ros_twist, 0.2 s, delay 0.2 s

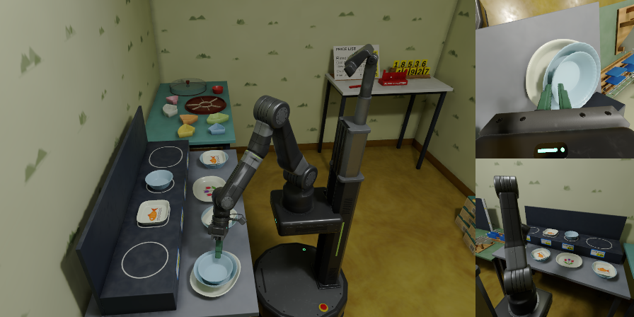R 450 319 56, 12 46 -88, 21 85 48, 13. Base. Camera 439 1198 1055, -7 -84 -54, -100 8 -1

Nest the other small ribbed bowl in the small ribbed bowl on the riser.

twist: {linear: {x: 0.000, y: 0.000, z: 0.000}, angular: {x: 0.00, y: 0.00, z: 0.00}}
gripper: {position: 0.000}
cmd_vel: {linear: {x: 0.000, y: 0.000}, angular: {z: 0.00}}
